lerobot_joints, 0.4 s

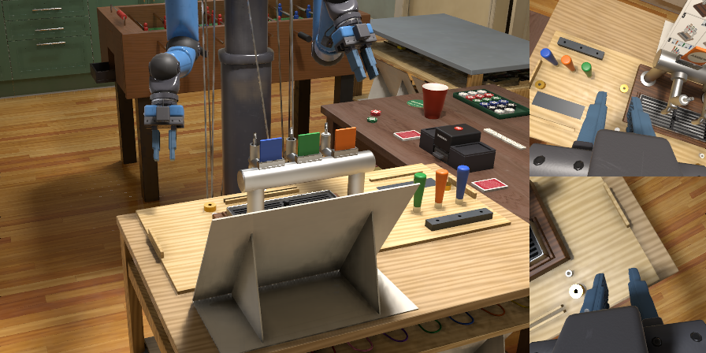R joints 12 -9 112 3 -71 -6, 486 -291 162, 52 -6 -85, -11 -99 0, 28. L joints -11 2 134 -19 -103 22, 499 210 353, 57 22 -79, 36 -93 0, 28. Torso joints 840. Base. Camera 2126 -322 838, -90 15 -41, 17 99 1
{"right_j1.pos": 11.9, "right_j2.pos": -9.4, "right_j3.pos": 111.9, "right_j4.pos": 2.7, "right_j5.pos": -70.8, "right_j6.pos": -5.6, "right_grip.pos": 29, "left_j1.pos": -10.7, "left_j2.pos": 2.5, "left_j3.pos": 134.4, "left_j4.pos": -19.3, "left_j5.pos": -102.8, "left_j6.pos": 21.9, "left_grip.pos": 29, "t1.pos": 839.5, "forward.pos": 0.0, "left.pos": 0.0, "turn_left.pos": 0.0}

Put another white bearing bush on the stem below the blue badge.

{"right_j1.pos": 2.6, "right_j2.pos": -1.8, "right_j3.pos": 94.9, "right_j4.pos": 3.3, "right_j5.pos": -68.2, "right_j6.pos": -7.1, "right_grip.pos": 29, "left_j1.pos": 3.7, "left_j2.pos": -6.8, "left_j3.pos": 140.0, "left_j4.pos": -15.8, "left_j5.pos": -92.3, "left_j6.pos": 16.9, "left_grip.pos": 29, "t1.pos": 839.6, "forward.pos": -0.1, "left.pos": 0.1, "turn_left.pos": 0.0}
